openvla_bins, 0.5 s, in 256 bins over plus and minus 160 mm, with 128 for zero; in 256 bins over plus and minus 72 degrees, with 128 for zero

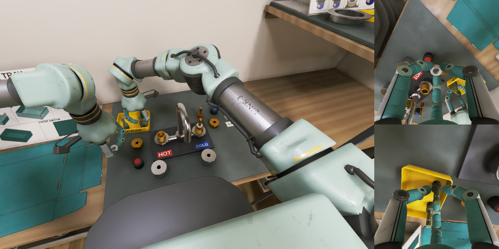R -210 -23 661, -1 63 77, -10 77 -63, 26, tips 0 -21 146, 19 11 146, -18 10 147. L -235 74 468, 0 63 78, -100 -7 6, 18, tips 0 16 145, 16 -8 145, -15 -8 145. Base. Head -14 51. Camera 1446, 0 -63 -78

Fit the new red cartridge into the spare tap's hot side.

163 95 99 128 128 128 47 128 128 128 128 128 128 128 128 128 128 128 128 128 128 128 5 128 128 128 128 128 128 128 128 128 128 128 128 128 128
